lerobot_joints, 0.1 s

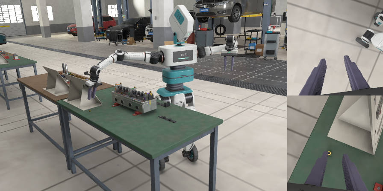R joints 55 107 -81 56 91 -78 98, 79 -836 122, -30 -19 -93, -56 83 1, 35. L joints 116 74 -90 120 109 -108 3, 345 335 272, 0 0 -100, -72 -70 0, 44. Torso joints 386. Base. Camera 2135 -1108 763, -90 32 -30, 35 93 -5
{"right_j1.pos": 54.7, "right_j2.pos": 106.8, "right_j3.pos": -81.0, "right_j4.pos": 56.4, "right_j5.pos": 91.3, "right_j6.pos": -77.9, "right_j7.pos": 98.3, "right_grip.pos": 27, "left_j1.pos": 115.6, "left_j2.pos": 74.5, "left_j3.pos": -90.1, "left_j4.pos": 119.9, "left_j5.pos": 108.8, "left_j6.pos": -107.6, "left_j7.pos": 2.6, "left_grip.pos": 34, "t1.pos": 385.5, "forward.pos": 0.0, "left.pos": 0.0, "turn_left.pos": 0.0}

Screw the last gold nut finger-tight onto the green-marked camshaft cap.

{"right_j1.pos": 53.5, "right_j2.pos": 100.0, "right_j3.pos": -87.2, "right_j4.pos": 47.6, "right_j5.pos": 93.1, "right_j6.pos": -72.5, "right_j7.pos": 99.3, "right_grip.pos": 27, "left_j1.pos": 115.6, "left_j2.pos": 74.5, "left_j3.pos": -90.1, "left_j4.pos": 119.9, "left_j5.pos": 108.8, "left_j6.pos": -107.6, "left_j7.pos": 2.6, "left_grip.pos": 34, "t1.pos": 385.5, "forward.pos": 0.0, "left.pos": 0.0, "turn_left.pos": 0.0}
